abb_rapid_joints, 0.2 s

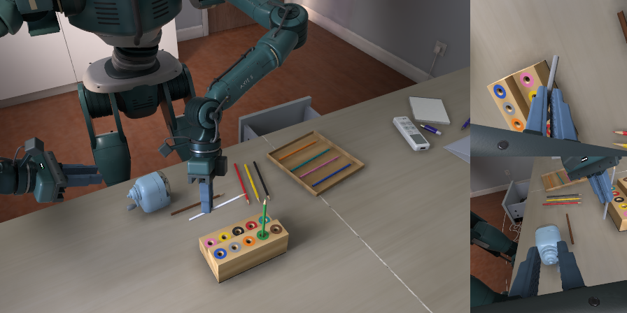R joints 52 60 -68 88 -40 69 -94, 427 -191 172, -15 90 -42, 99 16 -1, 22. L joints 81 18 -104 85 63 -59 132, 543 18 98, 36 -14 -92, -75 54 -38, 6. Torso joints 408. Base. Camera 1124 -171 762, -70 31 -65, 40 92 0
T_ROB_R: MoveAbsJ [51.6,60.3,-68.4,88.0,-40.0,69.5,-94.3], vmax, fine, tool0;
T_ROB_R: g_MoveTo 22.2;
T_ROB_L: MoveAbsJ [80.9,18.2,-103.7,84.9,63.0,-58.6,132.2], vmax, fine, tool0;
T_ROB_L: g_MoveTo 5.8;
Set_torso [407.7];
Set_base [0.0,0.0,0.0];

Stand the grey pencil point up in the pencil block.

T_ROB_L: MoveAbsJ [83.1,16.0,-105.6,84.0,60.7,-60.9,128.0], vmax, fine, tool0;
T_ROB_L: g_MoveTo 0.2;
Set_base [0.1,0.0,0.0];
